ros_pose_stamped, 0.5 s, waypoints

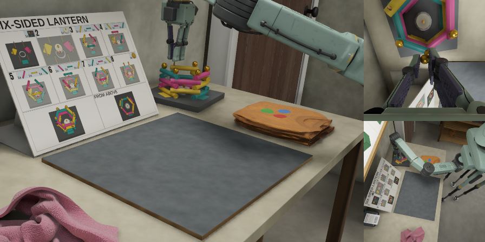R 791 -158 151, -1 0 -100, -96 28 1, 15. Base. Camera 312 1091 415, 31 -89 -33, -93 -36 8
pose: {position: {x: 0.7906, y: -0.1583, z: 0.1511}, orientation: {x: 0.601, y: -0.799, z: -0.004, w: 0.002}}
gripper: {position: 0.0153}
base: {forward: 0.0000, left: 0.0000, turn_left: 0.000}

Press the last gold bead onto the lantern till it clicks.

pose: {position: {x: 0.8281, y: -0.2542, z: 0.1428}, orientation: {x: 0.601, y: -0.799, z: -0.001, w: 0.000}}
gripper: {position: 0.0000}
base: {forward: -0.0002, left: -0.0002, turn_left: 0.000}
